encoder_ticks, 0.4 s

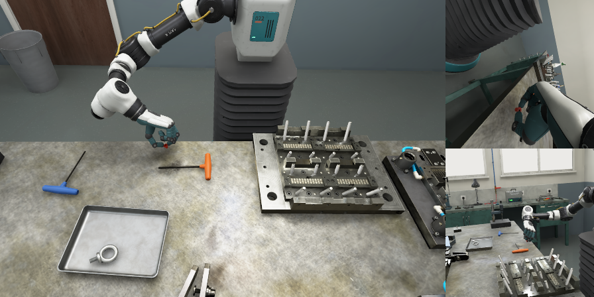R joints 10 60 88 -75 82 61, 428 -332 16, 46 16 -87, -27 96 3, 2, tips 18 34 106, 18 58 108, 6 43 69, -9 41 61, -21 40 55. Torso joints 272. Camera 1022 -208 686, -66 6 -75, 5 100 5
2159,2726,3055,1198,2978,2743,2,18,34,106,18,58,108,6,43,69,-9,41,61,-21,40,55,272

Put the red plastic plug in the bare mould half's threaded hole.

2155,2715,3046,1188,2976,2731,0,18,35,105,19,56,107,6,43,69,-10,40,62,-21,40,55,272
